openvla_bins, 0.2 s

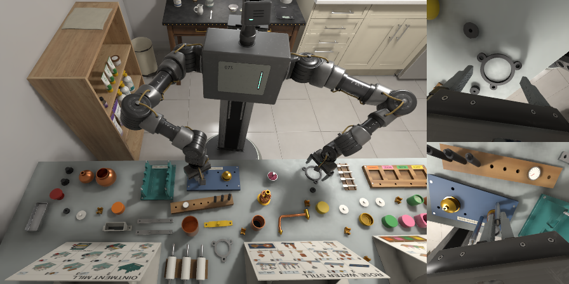R -70 165 1054, -1 54 84, -86 43 -29, 13. L 529 145 1158, -1 54 84, -51 -73 47, 104. Base. Camera 1090, 1 -54 -84

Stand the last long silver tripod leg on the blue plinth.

128 128 128 128 129 128 57 128 128 128 128 128 128 240 128 128 128
